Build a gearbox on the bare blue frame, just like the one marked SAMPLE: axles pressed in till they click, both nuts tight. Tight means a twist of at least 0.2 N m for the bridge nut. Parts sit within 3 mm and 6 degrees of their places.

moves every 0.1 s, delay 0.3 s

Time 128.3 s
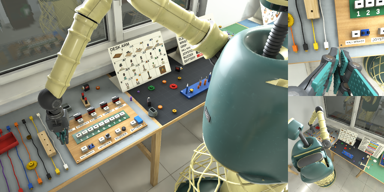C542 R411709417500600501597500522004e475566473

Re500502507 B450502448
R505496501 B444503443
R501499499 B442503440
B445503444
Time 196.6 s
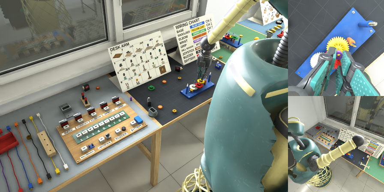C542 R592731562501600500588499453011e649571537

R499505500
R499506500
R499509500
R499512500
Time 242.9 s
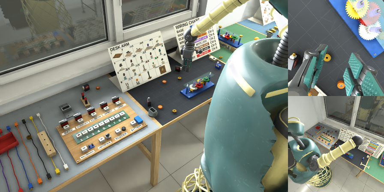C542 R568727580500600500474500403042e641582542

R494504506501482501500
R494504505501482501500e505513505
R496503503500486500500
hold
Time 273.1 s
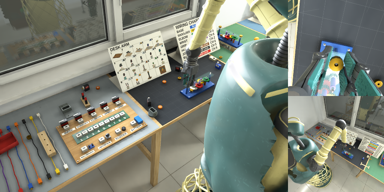C542 R568732544500600500457500590032e590560513

R500500499500494500500
R500500499500486500500
R500500500500473500500
R500500500500459500500e518501512
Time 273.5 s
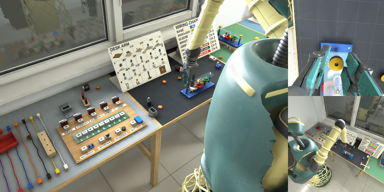C542 R568732544500600500457500590032e590560513

R500500500500451500500
R500500500499449500500
R500500500499448500500
R500500500500448500500
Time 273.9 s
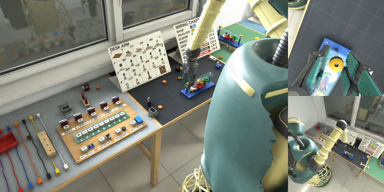C542 R568732544500600500415500553032e596561517

R500500500500449501500
R499499499500449500500e530508517
R500500500500463500500
R500500500500484500500
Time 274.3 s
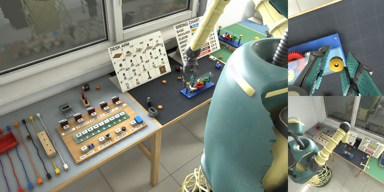C542 R568732544500600500403500477032e606563523

hold
hold
R500500500500497500500
R501500500500479500500
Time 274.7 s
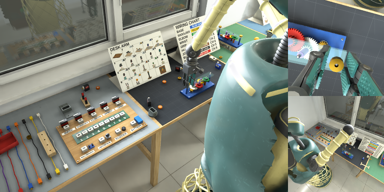C542 R568732544500600500416500445032e613564527

R500500500499459500500
R500500500499450500500
R500500500500448501500
R499500500500449501500e531516515
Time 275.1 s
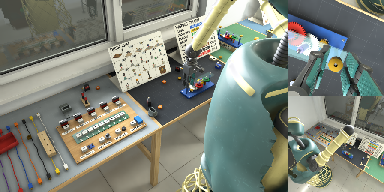C542 R568732544501600500438500422032e618566530

R499499500500449500500
R500500500500449500500e527517512
R500500500500448500500
R500500499500448500500e522516509
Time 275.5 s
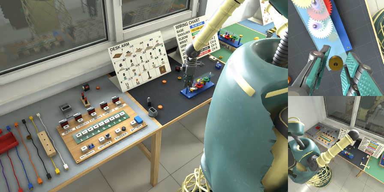C542 R568732544500600500512500401032e632573537

R499499499500449500500
R499500500500449500500e518514508
R499500500500448500500
R500500500500449501500e515512505
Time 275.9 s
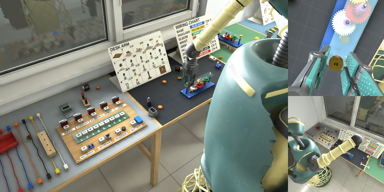C542 R568732544501600500579500439032e641580541

R500501499500449500500
R500500500500448500500e512511504
R500499500500448500500e514511504
R500500500500449500500
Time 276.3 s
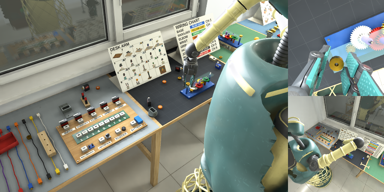C542 R568732544500600500599500514032e647585543

R500500500500449500500e509510503
R499500500500448500500
R499500500500452500500e508508503
R500500499500471500500
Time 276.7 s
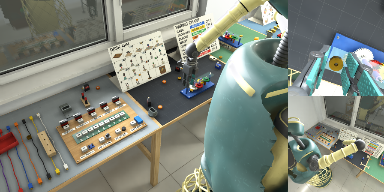C542 R568732544500600500560500580032e652589545

R500500499500490500500
hold
R499499500500500500485
hold
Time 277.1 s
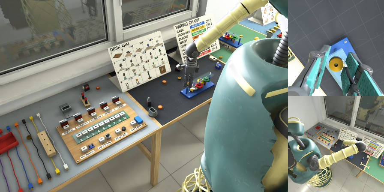C542 R568732544500600500518500598032e654591546

hold
hold
R500500499500504500500
R500500499500522500493
